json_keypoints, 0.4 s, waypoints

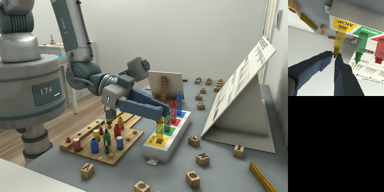R 751 -159 122, 96 0 -29, 0 100 1, 11. Base. Camera 915 -613 336, -40 85 -34, 91 42 -2
{"arm": {"points": [636.0, -159.4, 156.2, 750.8, -175.1, 121.3, 750.9, -143.7, 121.8]}, "base": [0.0, 0.0, 0.000]}

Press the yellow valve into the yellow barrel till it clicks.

{"arm": {"points": [635.6, -159.3, 155.6, 750.4, -172.8, 120.7, 750.5, -145.4, 121.1]}, "base": [0.2, -0.2, 0.000]}
